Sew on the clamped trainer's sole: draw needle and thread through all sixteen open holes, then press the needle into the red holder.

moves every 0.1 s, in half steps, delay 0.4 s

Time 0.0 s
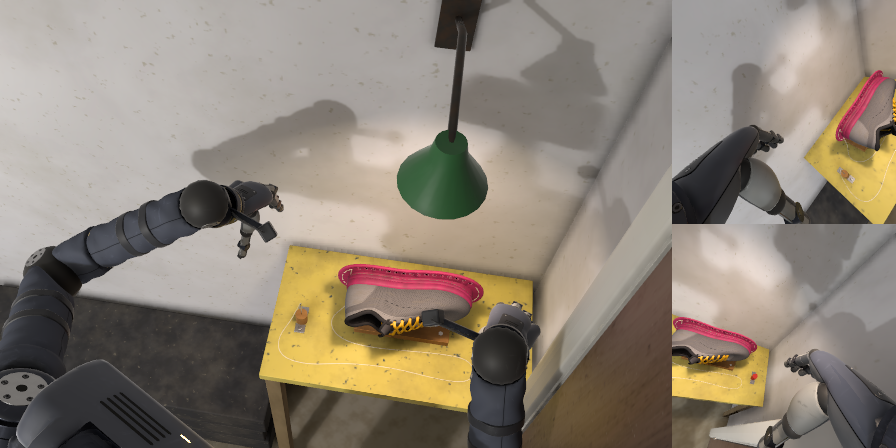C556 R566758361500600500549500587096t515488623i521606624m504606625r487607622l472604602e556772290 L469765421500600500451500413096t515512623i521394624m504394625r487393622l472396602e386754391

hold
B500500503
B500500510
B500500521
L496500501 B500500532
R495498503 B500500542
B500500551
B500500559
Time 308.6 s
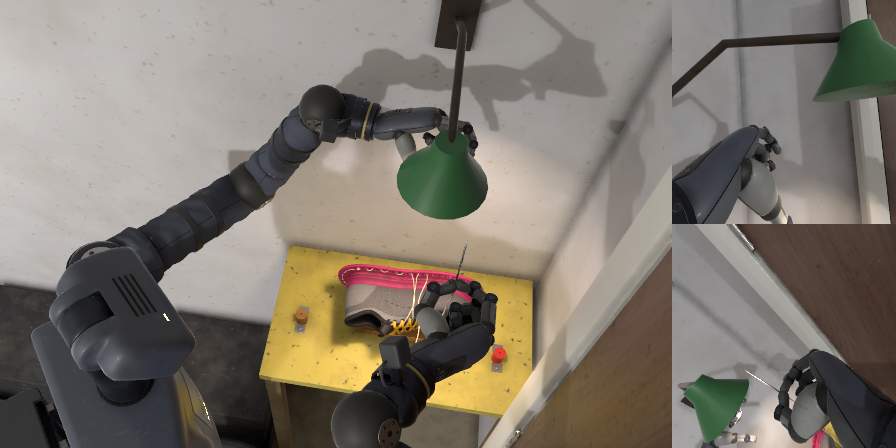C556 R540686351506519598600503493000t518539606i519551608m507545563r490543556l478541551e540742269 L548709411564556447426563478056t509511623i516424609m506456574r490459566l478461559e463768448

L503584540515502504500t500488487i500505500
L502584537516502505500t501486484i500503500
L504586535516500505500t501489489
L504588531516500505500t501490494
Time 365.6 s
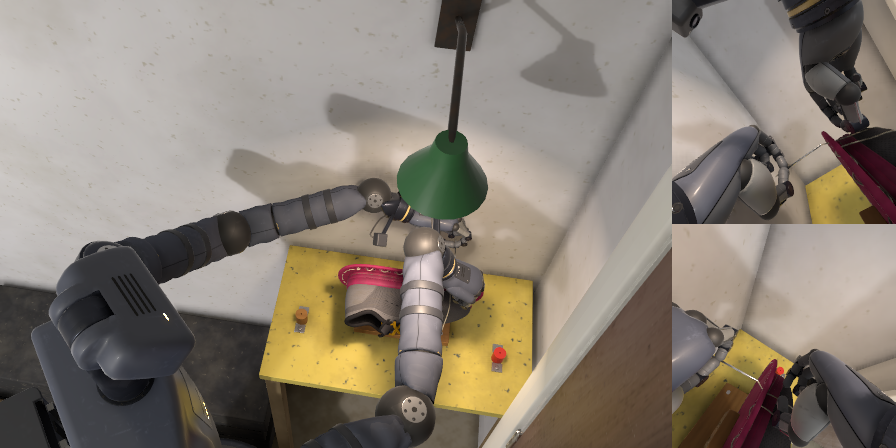C556 R566817417491599511598511484005t517533607i518561608m506544574r490540566l478539560e531768336 L572816444553584485417555514000t517461606i519449608m506456567r490458560l479459554e450801442

Lt501489494i502511492m500500498r500499499l500499499
R500500500
hold
hold
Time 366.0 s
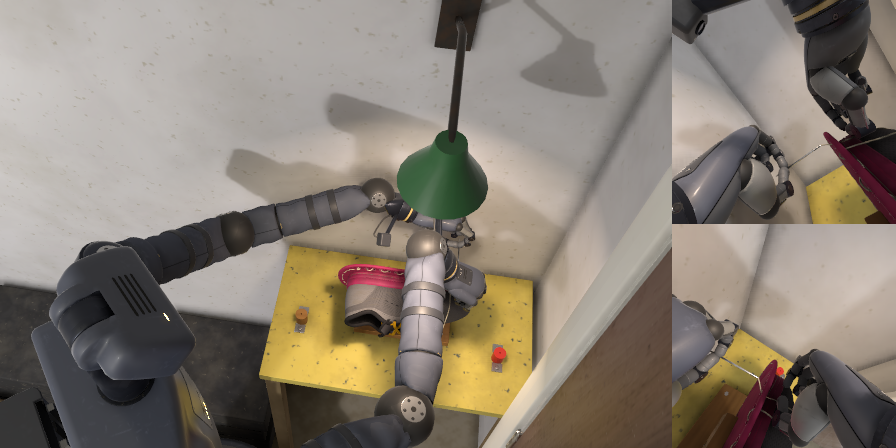C556 R567818417491599511598510483005t517533607i518561608m506544574r490540566l478539560e531769336 L572816444553584485417555514000t518461606i520449608m506456565r490458558l479459552e451801441

Li502512491m500499499r499500499l500500499
hold
L500500497503500500500
L500498493506496499500
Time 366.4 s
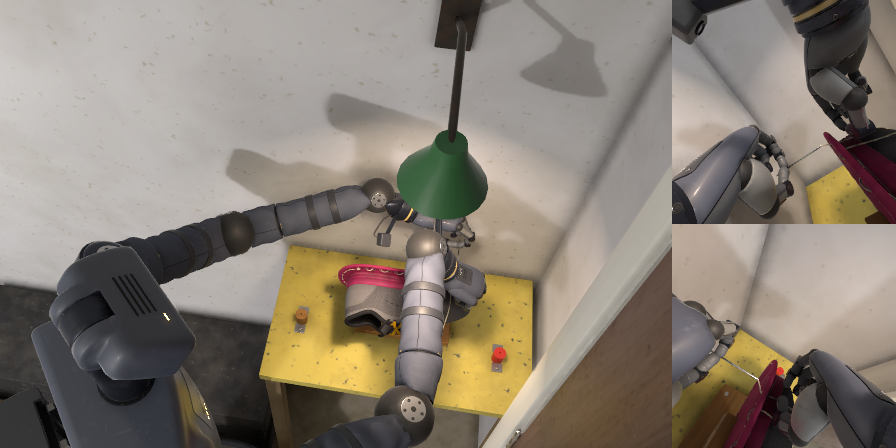C556 R567818417491599511598510483005t517533607i518561608m506544574r490540566l478539560e531769336 L572817444553584485417555514000t518461606i520449608m506455564r490457557l478458552e451801441

L501498488508494499500e491500506
L498498486
L495498486
L496500485
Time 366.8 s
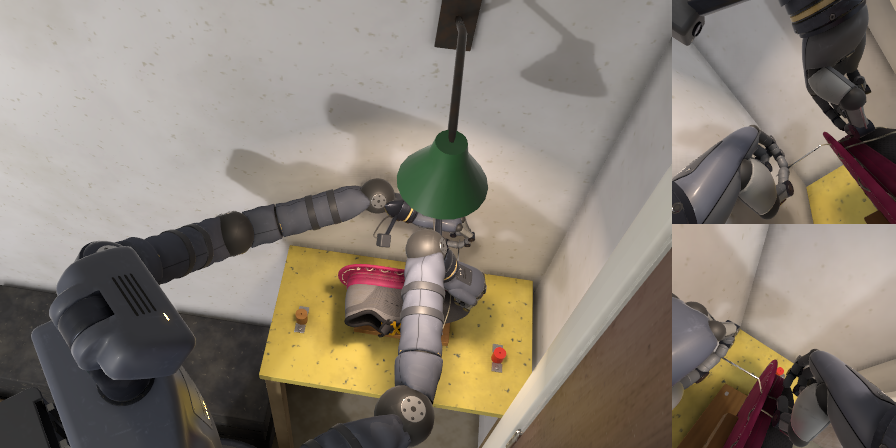C556 R567818417491599511598510483005t517533607i518561608m506544574r490540566l478539560e531769336 L572816443553584487417555514000t517461606i520449608m506454563r489457556l478458551e450801441

L498500489
L500500493
hold
hold
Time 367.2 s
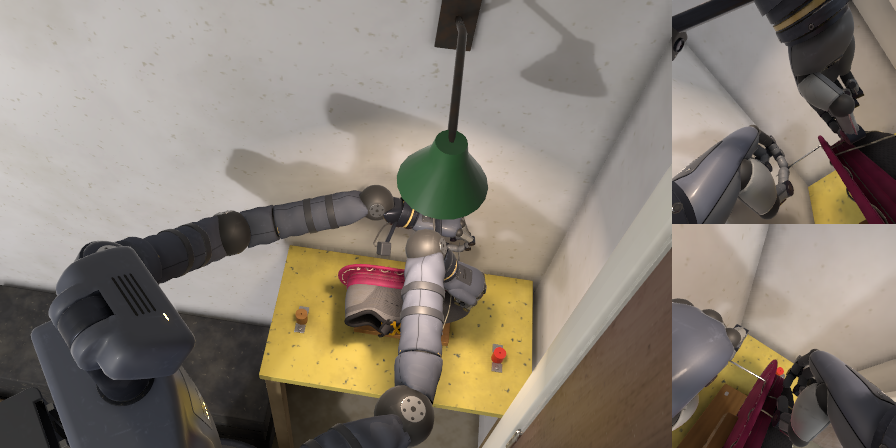C556 R567818417491599511598510483005t517533607i518561608m506544574r490540566l478539560e531769336 L572816441554584490417555514000t517461606i520449608m506454563r489457556l478458551e449802442

L497500488500502500500
L495502474501504498500
L494502465
L494498461500502500500
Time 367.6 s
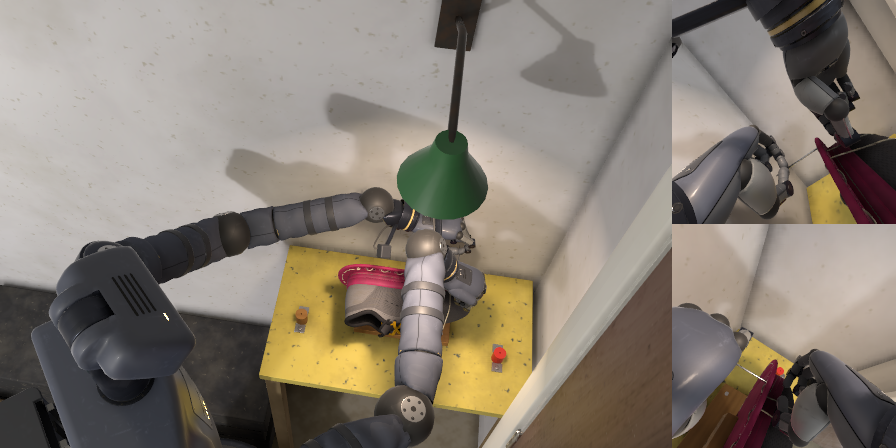C556 R567818417491599511598510483005t517533607i518561608m506544574r490540566l478539560e531769336 L572816440554584490417555514000t517461606i520449608m506454563r489457556l478458551e449802442

L494500468
L496500479
L498500489
hold
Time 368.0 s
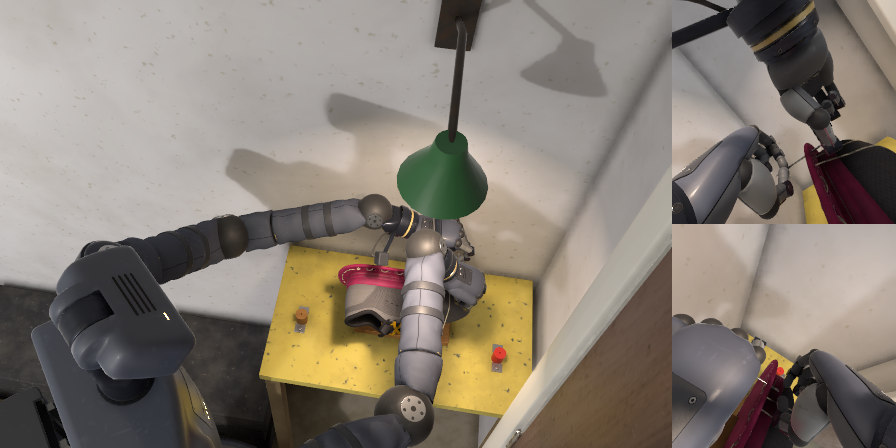C556 R567818417491599511598510483005t517533607i518561608m506544574r490540566l478539560e531769336 L571816433554584489418555516000t517461606i520449608m506454563r489457556l478458551e448804441

hold
hold
hold
hold
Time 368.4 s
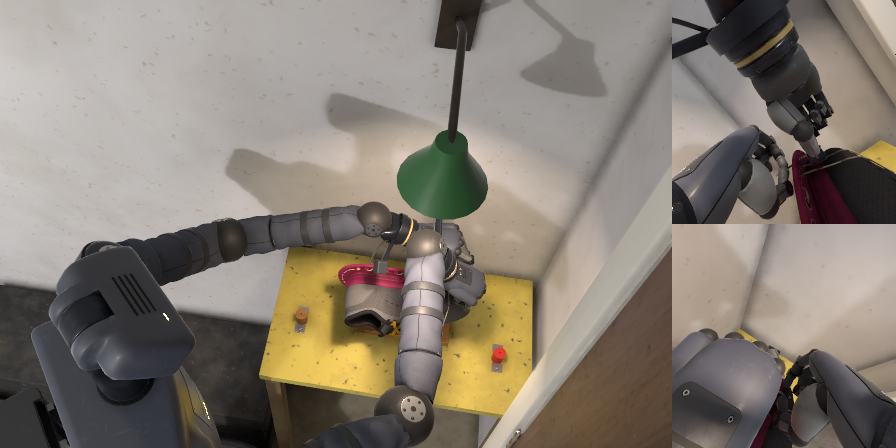C556 R567818417491599511598510483005t517533607i518561608m506544574r490540566l478539560e531769336 L570817430554584489418555516000t517461606i520449608m506454563r489457556l478458551e447805440

hold
hold
hold
hold
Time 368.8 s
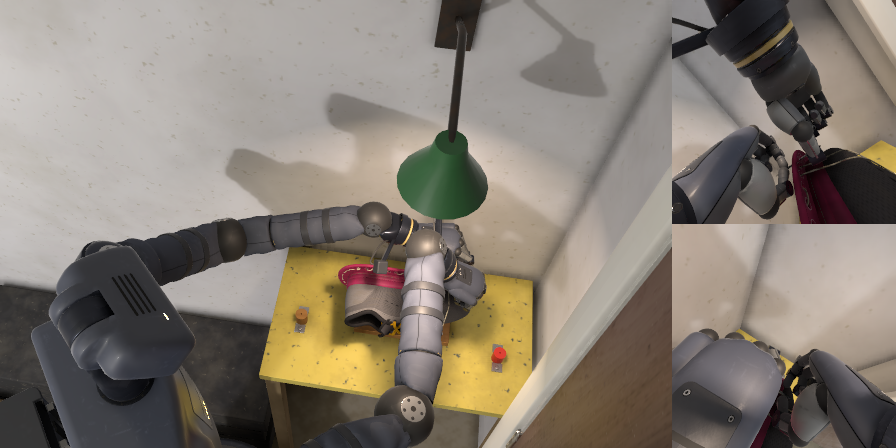C556 R567818417491599511598510483005t517533607i518561608m506544574r490540566l478539560e531769336 L570817430554584489418555516000t517461606i520449608m506454563r489457556l478458551e447805440

hold
hold
hold
Rt500501500i500499500
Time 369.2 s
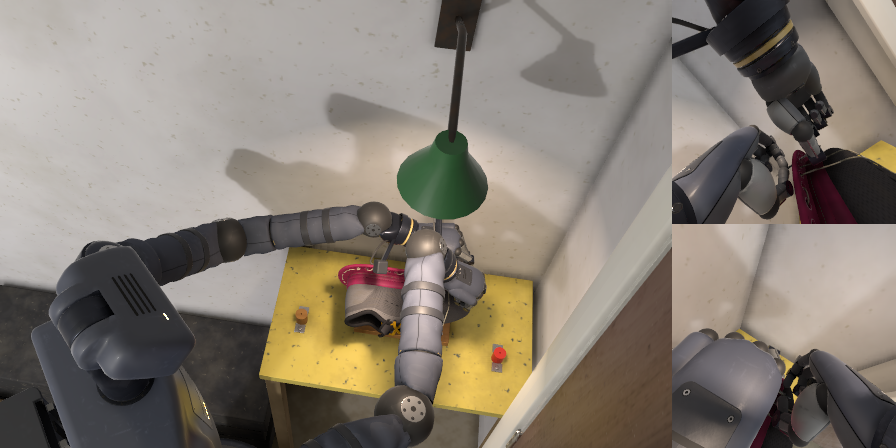C556 R567818417491599511598510483005t517533607i518561608m506544574r490540566l478539560e531769336 L570817430554584489418555516000t517461606i520449608m506454563r489457556l478458551e447805440

Rt500505500i500495500
R497498500
Ri500495500
Ri501495500
Ri501495500
Rt500501500i501495500
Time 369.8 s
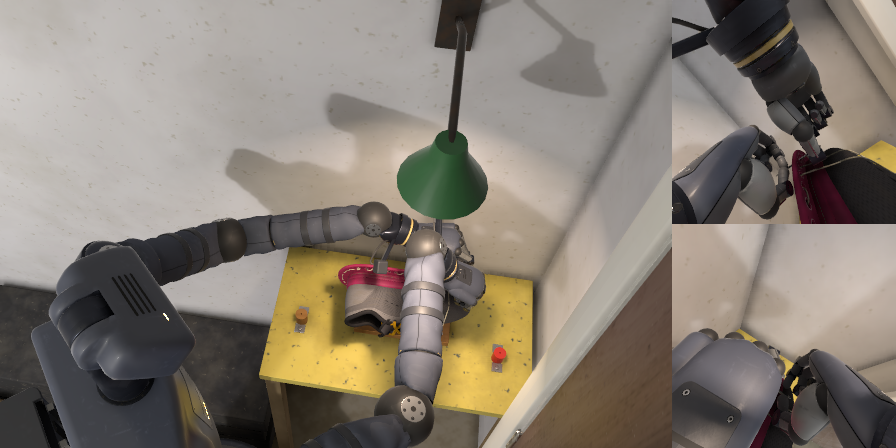C556 R567818417491599511598510483000t517536607i518558608m506544574r490540566l478539560e531769336 L570817430554584489418555516000t517461606i520449608m506454563r489457556l478458551e447805440

Rt500504500i500495499
R500500500i500500499
Rt500502498i500497498
Rt501504497i501494497m500500498r500500498l500500498 Lt502490495
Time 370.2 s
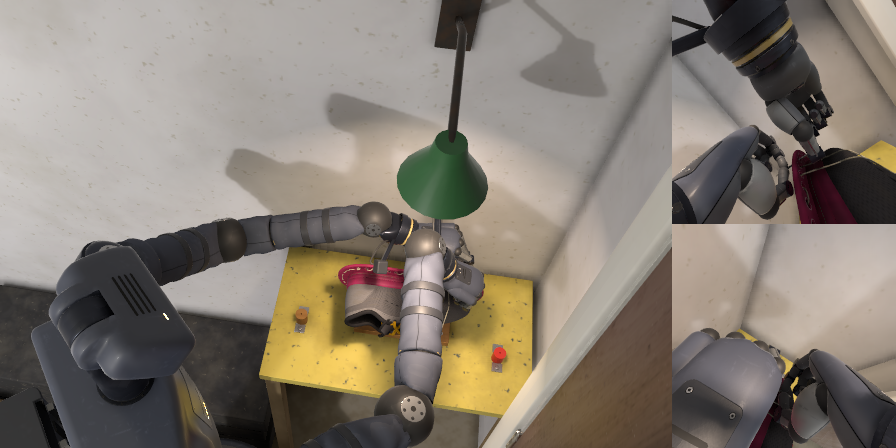C556 R567818417491599511598510483000t517538607i519553608m506544574r490540566l478539560e531768336 L570817430554584489418555516000t517461606i519449608m506454563r489457556l478458551e447805440

Rm500500497r500500497
Rm500500497l501500497
Rm500500497r500500497
Rm500500497r500500497l501501498 L500500500
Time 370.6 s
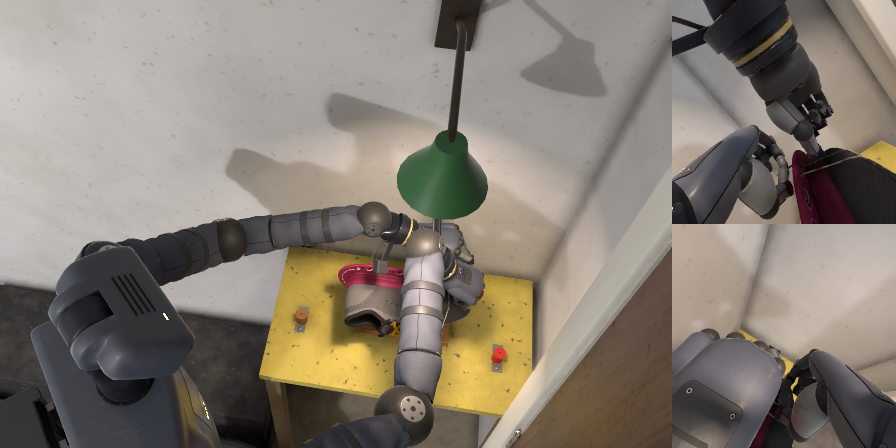C556 R567817417491599511598510483000t517539606i519551608m506544573r490540565l478539559e531768336 L570816430554584489418555516000t517461606i520449608m506454563r489457556l478458551e447805440

Rm500500497l500500498
Rr499501498l500501498
R500498500l500500499
R500496500m500500501r500501500
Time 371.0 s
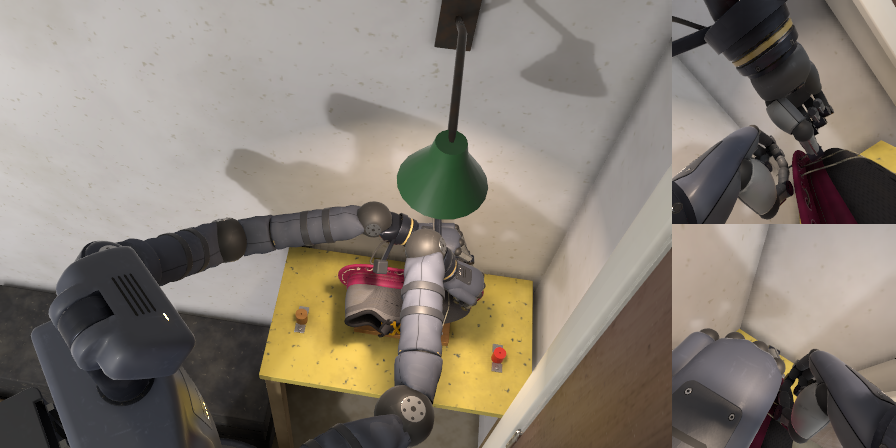C556 R567817417491599511598510483000t517539606i519551608m506544569r491540561l479540556e531768336 L570816430554584489418555516000t517461606i520449608m506454563r489457556l478458551e447805440

Rl500500501
Rr500500501
Rm500500501
hold
hold
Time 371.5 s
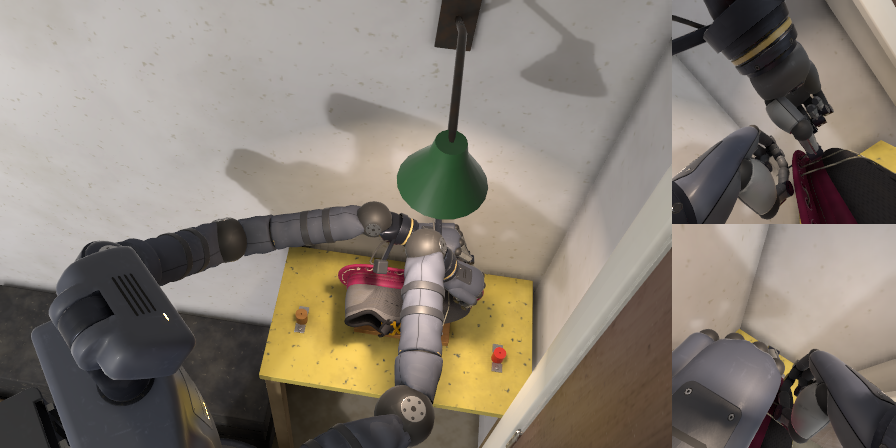C556 R567817417491599511598510483000t518539606i519551608m506544568r490541560l479540554e531768336 L570817430554584489418555516000t517461606i520449608m506454563r489457556l478458551e447805440

hold
hold
R500498500
R500496500
R501496498
R503498500
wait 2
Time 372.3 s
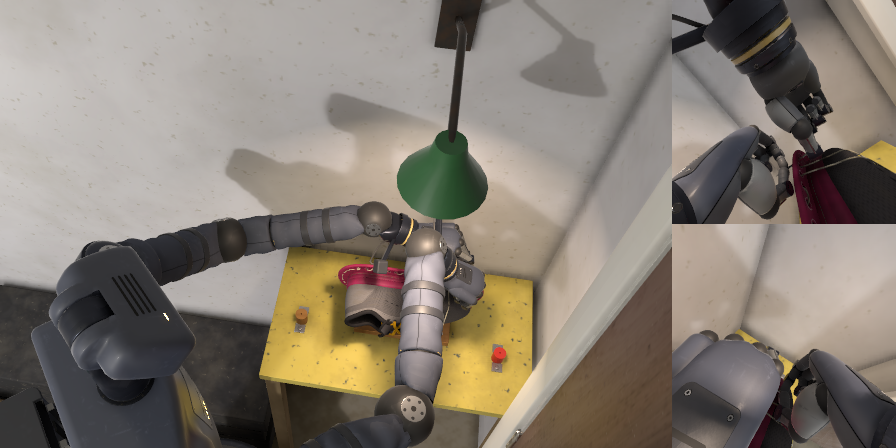C556 R567817417491599511598510483000t518539606i519551608m506544569r490541561l478540555e531768336 L570816430554584489418555516000t518461606i520449608m506454563r489457556l478458551e447805440

R496498499t501505497i501495496
R493498500t501506497m500500499
R494500501i502494496r500501499l501500499
Rt501507496i502493495m500500498
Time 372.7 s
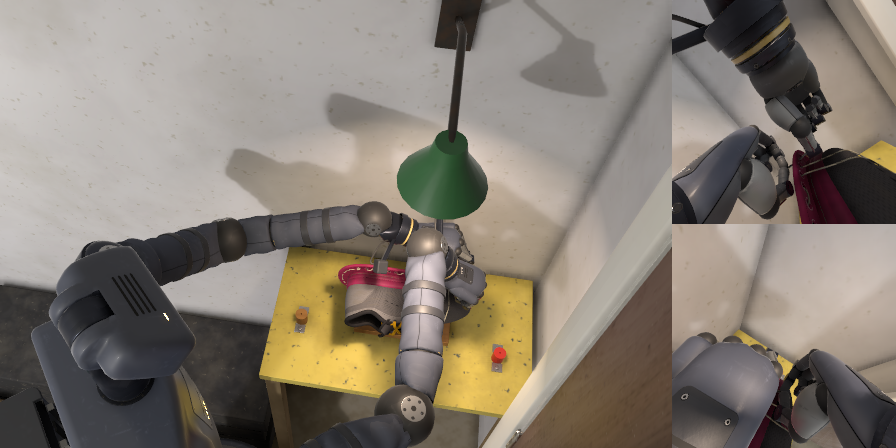C556 R567817417491599511598510483000t518539606i519551608m506544569r490541561l478540555e531768336 L570816430554584489418555516000t518461606i520449608m506454563r489457556l478458551e447805440

R500498500r500501498
Rt499504498i498495497r500500499
R501498498t501504498m500500501r500500501 Li503513490
Ri501495497r500500501
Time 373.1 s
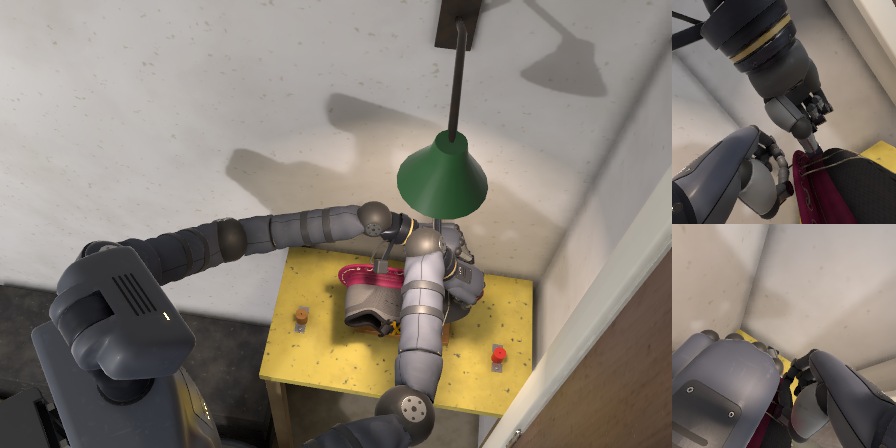C556 R566817417491599511598510483000t518540606i522551608m507544568r490541560l479540555e531768336 L570816430554584489418555516000t518461606i520449608m506454563r489457556l478458551e447805440

hold
hold
Lt501495498i502507495
Rt501506497i501494496 Lt499500500i500501500
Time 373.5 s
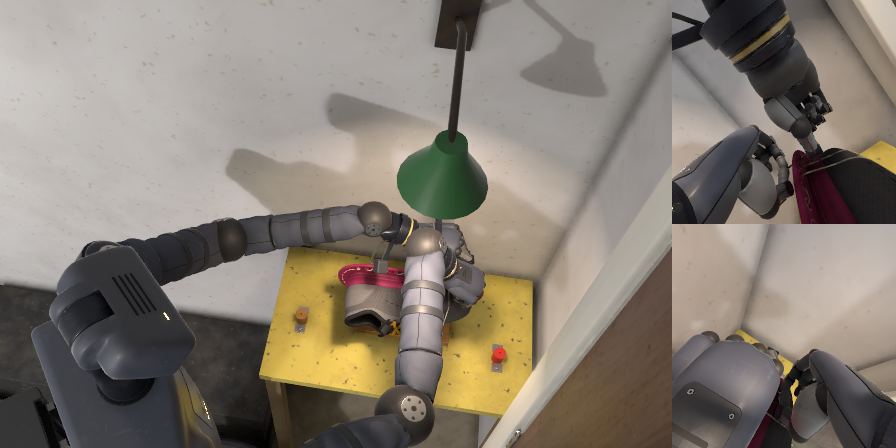C556 R567816417491599511598510483000t517539606i519551608m507543568r490541560l479540554e531768336 L570816430554584489418555516000t517461606i519449608m506454563r489457556l478458551e447805440

Ri501493496 Lt500502500i500499500
Rt501507496i501493495m500501499r500500499 Lt500503500i500497500
Ri502492495l500500499 Lt500504500i499495500
Rt501508495m500501499 Lt500508500i499490500m500500502r500501502l500501501
Rt501509495i500491494m500500499r499501498 Lt500507500i499492500m500502507r500500504l501503503
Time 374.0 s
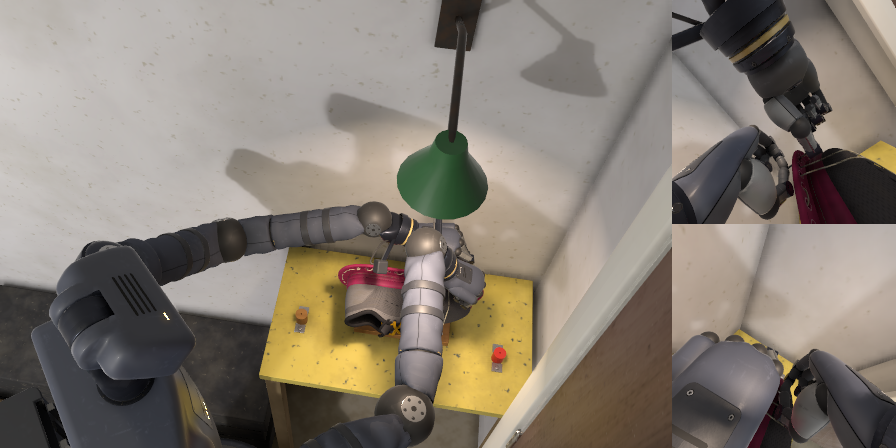C556 R567816417491599511598510483000t517540606i519551608m507543568r490541560l479540554e531768336 L570816430554584489418555516000t517461606i519449608m506455563r489457556l478458551e447805440

Lt500502500m500500506r500500504l501502505
Rt502510494i502490493m500500498l500501499 Lm500500506r500501503l501501503
Lm500501505r501503504l501500502
Rt502511493i502489492m500500498r500501498l500501499 Lr501502504l500500502
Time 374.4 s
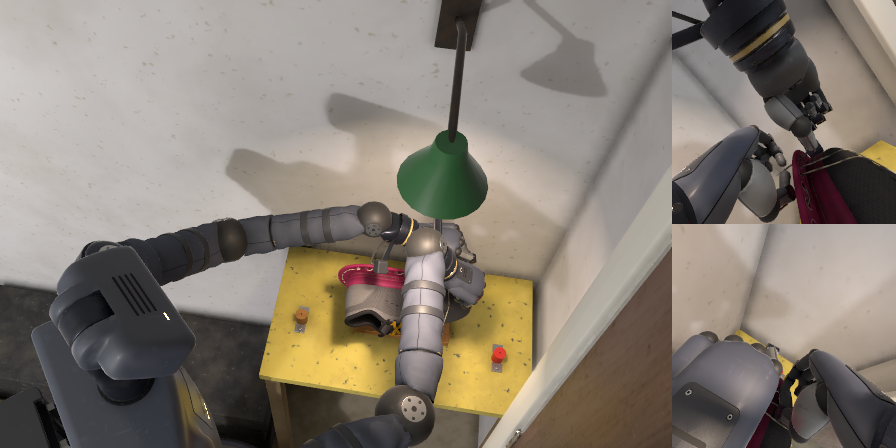C556 R567816417491599511598510483000t517539606i519551608m507544567r490542559l479540554e531768336 L570817430554584489418555516006t517469606i518440608m506455566r490458558l478460552e447805440

Lm500501503r500501503l500500502
R497500490 Lr500500502
R495500476 Lr500500502l501500502
R494500455t502512493m500501499l500500499e527502450
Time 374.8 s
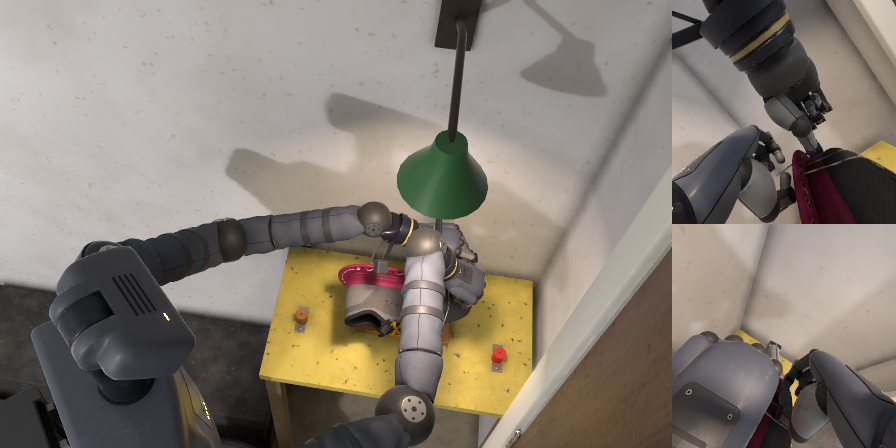C556 R567816417491599511598510483000t517540606i520551608m507544565r490542558l478541552e531768336 L571817430554584489418555516005t517468606i518438608m506457573r490460563l479461556e447805440

R490498437e534502435 Ll500500502
R487494428 Ll500500501
R486486429504500501500
R487468440508500499500 L503498500497500500500
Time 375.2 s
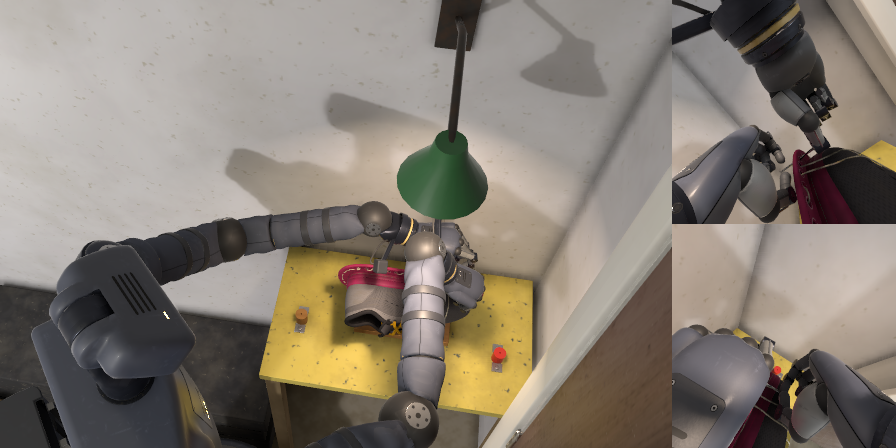C556 R566817412492599511598510483000t517540606i520551608m507545564r490543557l478542552e534769330 L570817430554584489418555516005t517468606i518438608m507457574r490460566l479461558e447805440

R488446456514500498500 L511492498494500501500
R489430472520500497500 L516496495493500502500
R489422482521500498500e513474452 L516510495494500501500
R489418484522500497500 L511518496
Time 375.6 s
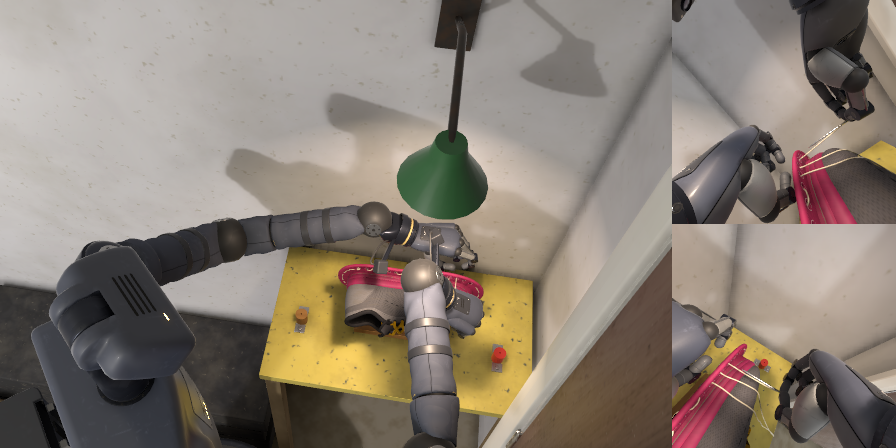C556 R563813398492599515598510483000t517540606i520551608m507545563r490543556l478542551e540770314 L571816430554584488418555516005t517468606i518438608m507457574r490460566l479461559e448805440

R488414486522500497500
R488414486522500497500 L500502500
R488414486522500497500
R489416484522500497500
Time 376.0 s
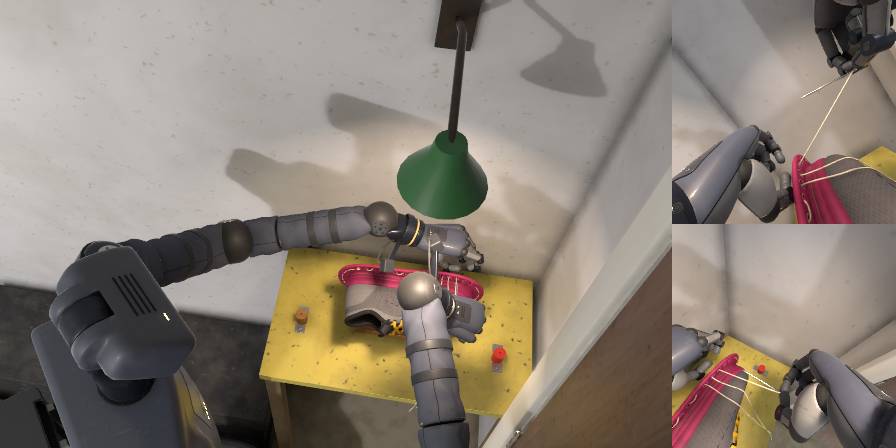C556 R561796393495595530598510485000t517540606i520551608m507545563r490543556l478542551e543765303 L574818429553584485417555514005t517468606i518438608m507457574r490460566l479461559e451804438

R489416484524498495500e503478470
R489416484524498495500e502474474
R489416484522500497500e502478474
R488418483522500497500e501480476
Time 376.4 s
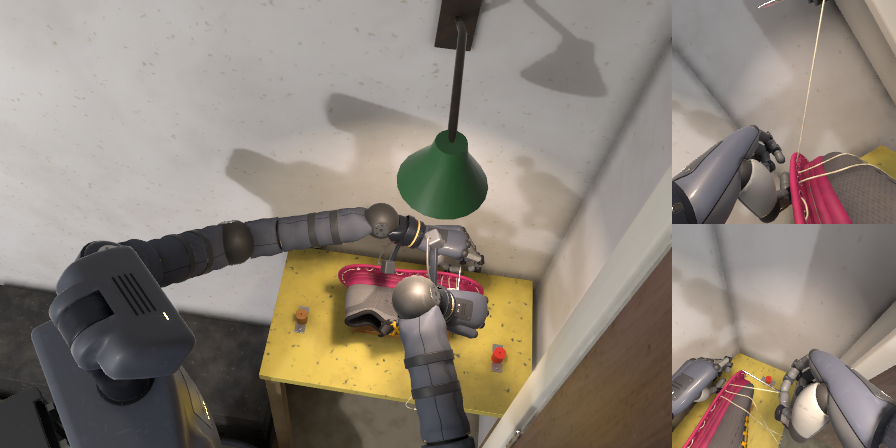C556 R558776390498588548599510487000t517540606i520551608m507545563r490543556l478542551e544761297 L574818429553583485418555514005t517468606i518438608m507457574r490460566l479461559e451804438

R487416480524500495500e500478477
R485418474524500495500e499480472
R486420469522500497500
R486424465522500497500
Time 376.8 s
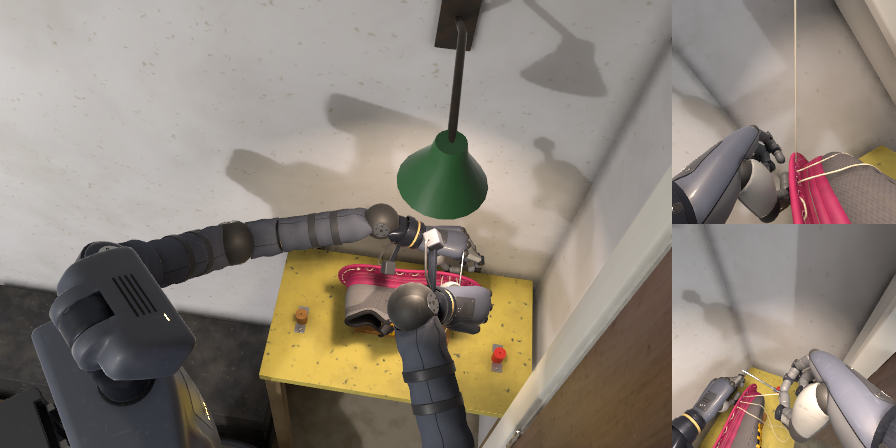C556 R556759388500579561599509489000t517540606i520551608m507545563r490543556l478542551e545756291 L574818429553583485418555514005t517468606i518438608m507457574r490460566l479461559e451804438

R486424462522500497500
R485426456520500497500t502510494i502490493
R484426455520500497500t501507496i501492495m500499501
R484426455521500496500t501504498i501495497m500499502r500499502l501499502 L498498499
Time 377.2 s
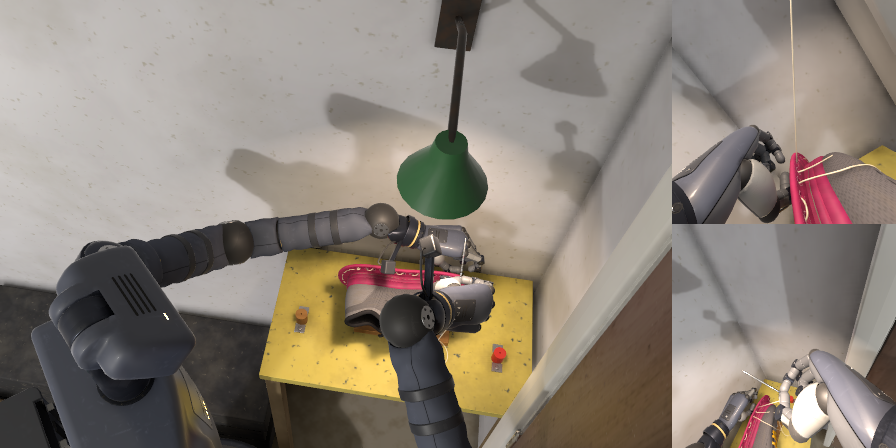C556 R553742382502568574599508490000t517540606i520551608m507545563r490543556l478542551e545753285 L574818429553583485418555514005t517468606i518438608m507457574r490460566l479461559e451804438

R484424455521500496500m500499504r500499503l501499503e493482462
R482426457521498496500
R485426456522500497500m500500503r500499503l501499502
R485428456521500498500
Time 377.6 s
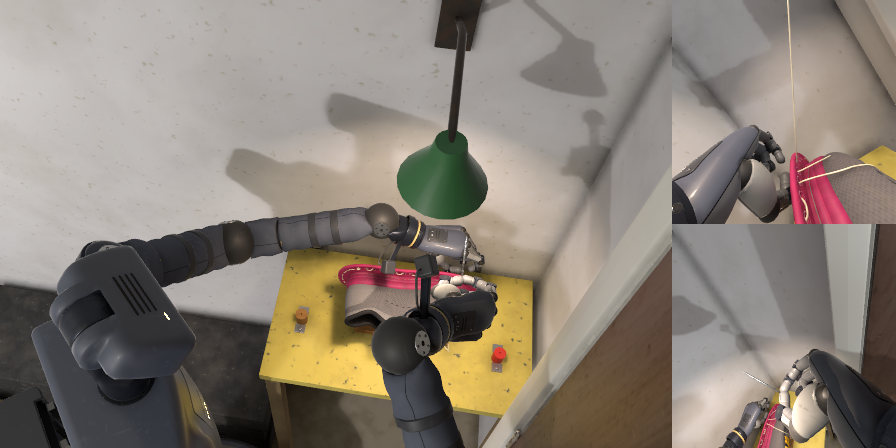C556 R551725374504555583599507491000t517540607i520551608m507544564r490543557l478541552e544750278 L574818429553583485418555514005t517468606i518438608m507457574r490460566l479461559e451804438

R484428458520500497500
R484426458521500496500
R484428458521500496500
R485428456521500496500
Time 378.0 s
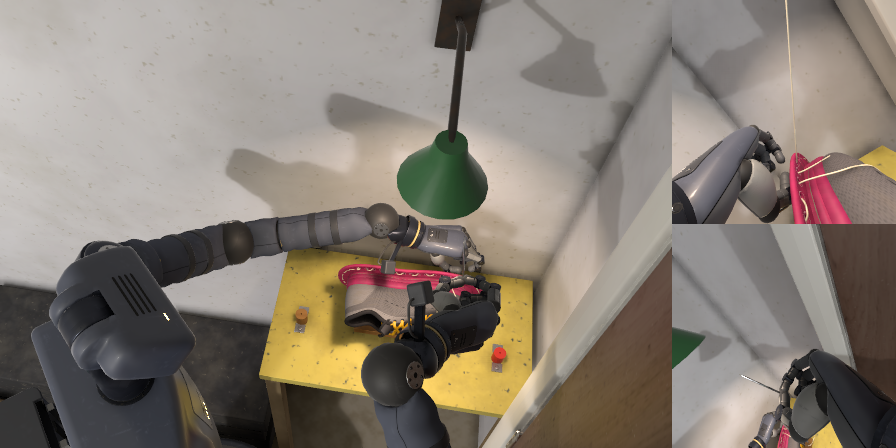C556 R547709365505541591600506492000t517540607i520551608m507544568r490541561l479540555e542746272 L574818429553583485418555514005t517468606i518438608m507457574r490460566l479461559e451804438

R485428456521500496500
R486428459522500497500m500500501l500500501
R484428461522500497500e492480487
R484428458521500496500
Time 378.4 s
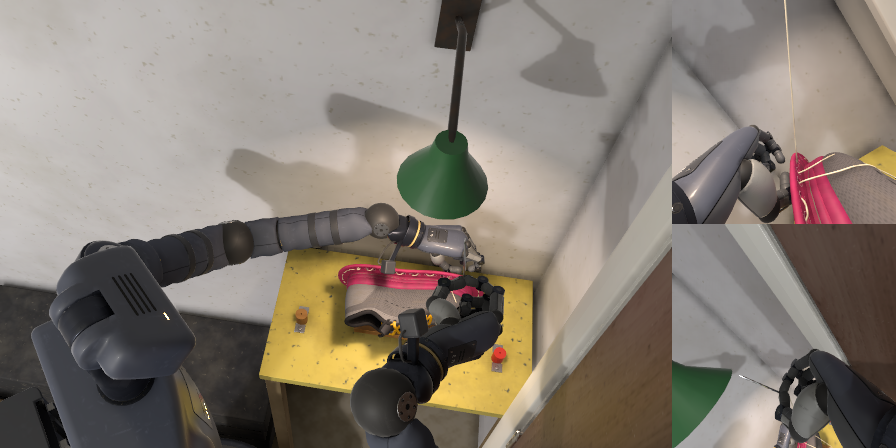C556 R544692356506526596600504493000t517540607i520551608m507544568r490541561l479540555e541743268 L574818429553583485418555514005t517468606i518438608m507457574r490460566l479461559e451804438

R482428457521500496500
R484428458521500496500
R486428459521500496500
R484428461522500497500
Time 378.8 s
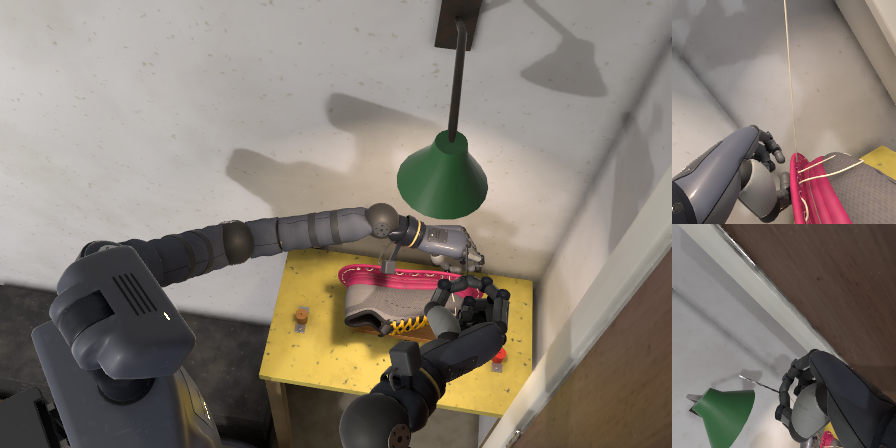C556 R541676347507510599600502493000t517540607i520551608m507544569r490541561l478540556e539739266 L574818429553583485418555514005t517468606i518438608m507457574r490460566l479461559e451804438

R484428461522500497500
R486428459520500497500
R486428459520500497500
R484428461522500497500
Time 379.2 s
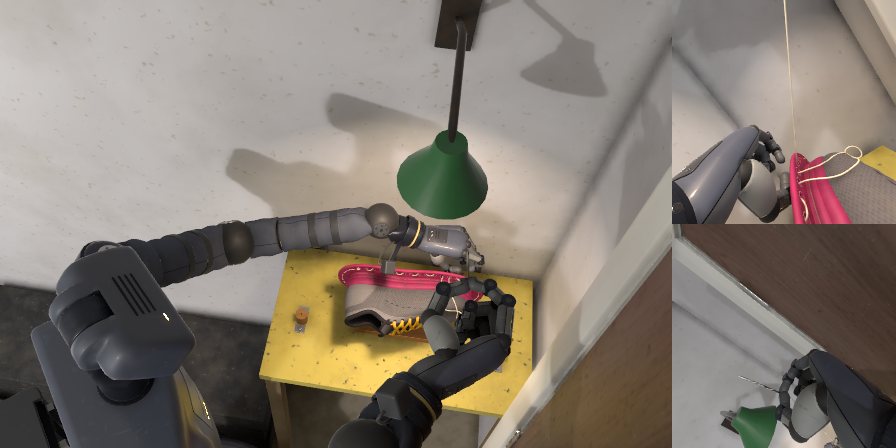C556 R538660338507494600600500493000t517540607i520551608m507544569r490541561l478540556e538734266 L574818429553583485418555514005t517468606i518438608m507457574r490460566l479461559e451804438

R484430461522500497500e488472499
R486432462521500496500
R486438465518500496500
R489448472515500496500
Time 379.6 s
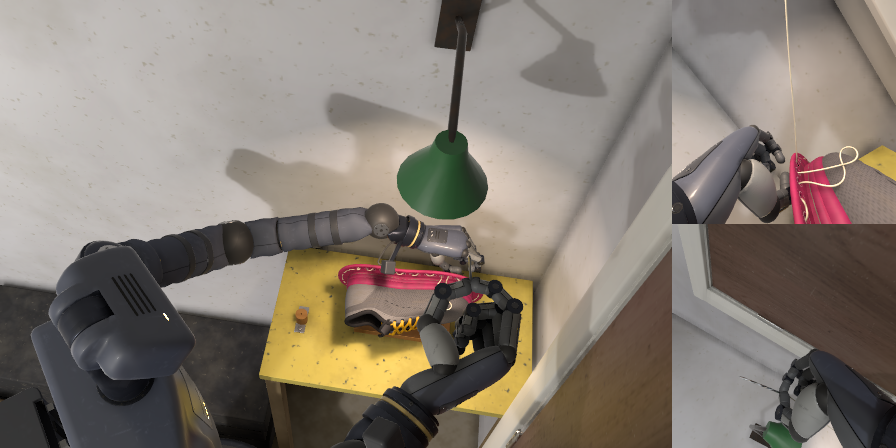C556 R535644329506479598600499494000t517540607i520551608m507544569r490541561l478540556e536727267 L574818429553583485418555514005t517468606i518438608m507457574r490460566l479461559e451804438

R492464481511502498500
R496478489508500499500
hold
hold
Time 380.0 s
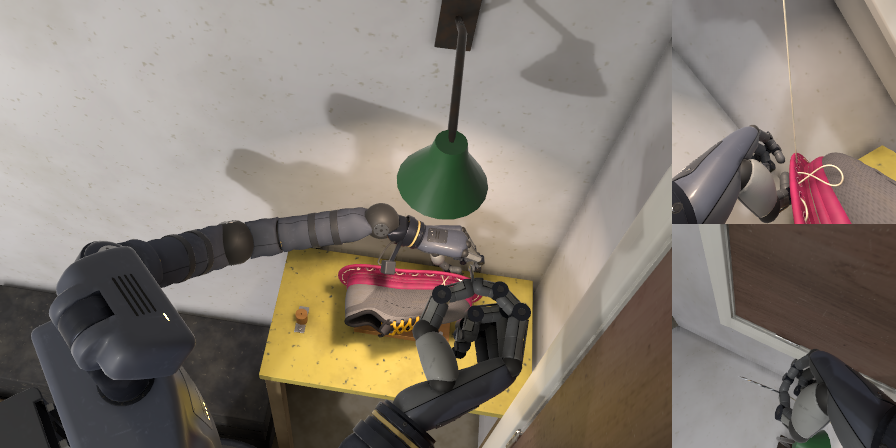C556 R532630321505466594600497494000t517540607i520551608m507544569r490541561l478540556e534721268 L574818429553583485418555514005t517468606i518438608m507457574r490460566l479461559e451804438

hold
hold
hold
hold
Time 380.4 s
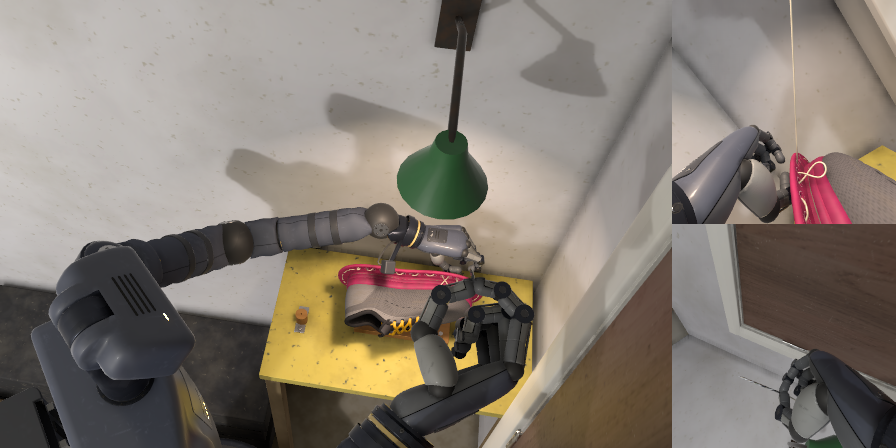C556 R531627320505462593600497493000t517540607i520551608m507544569r490541561l478540556e533720268 L574818429553583485418555514005t517468606i518438608m507457574r490460566l479461559e451804438

hold
hold
R497500500
hold
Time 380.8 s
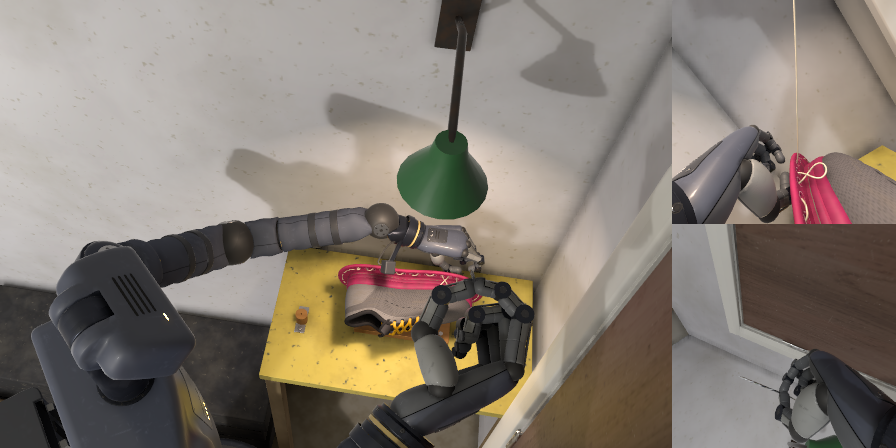C556 R531627320505462593600497493000t517540607i520551608m507544569r490541561l478540556e533720268 L574818429553583485418555514005t517468606i518438608m507457574r490460566l479461559e451804438

hold
R500500500
hold
hold
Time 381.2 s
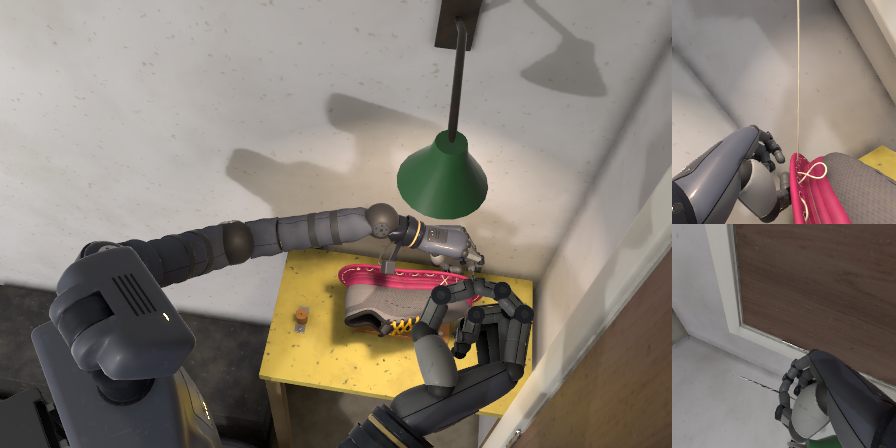C556 R531627320505462593600497493000t517540607i520551608m507544569r490541561l478540556e533720268 L574818429553583485418555514005t517468606i518438608m507457574r490460566l479461559e451804438

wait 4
R496484492503500500500
R493466482508500499500
R489452474514500498500
R487446470517500498500
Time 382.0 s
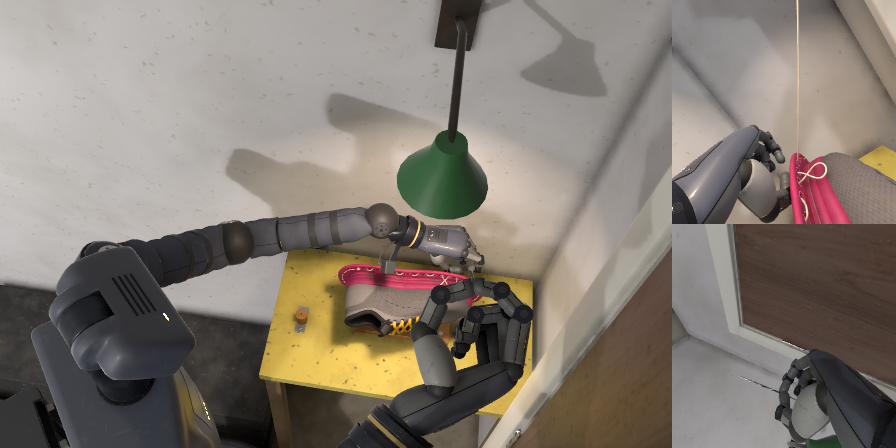C556 R531627320505462593600497493000t517540607i520551608m507544569r490541561l478540556e533720268 L574818429553583485418555514005t517468606i518438608m507457574r490460566l479461559e451804438

R488452473514502498500
R490464480511502498500
R496480489507500498500
hold
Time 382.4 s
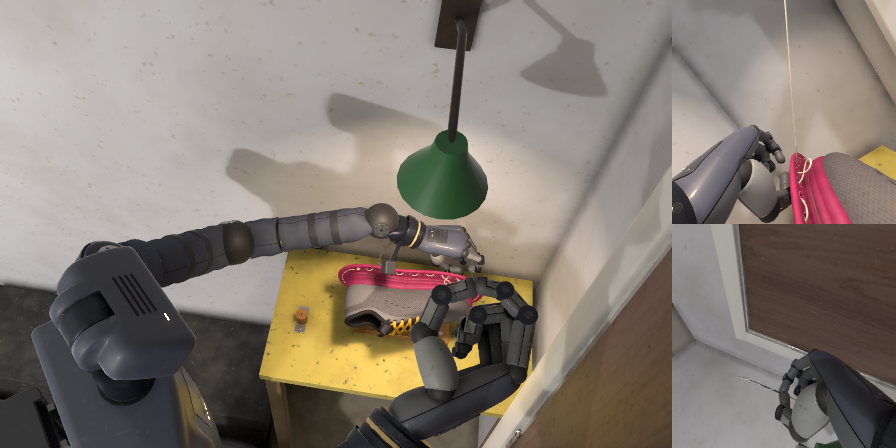C556 R530619316505456590600497493000t517540607i520551608m507544569r490541561l478540556e531715270 L574818429553583485418555514005t517468606i518438608m507457574r490460566l479461559e451804438

hold
hold
hold
hold
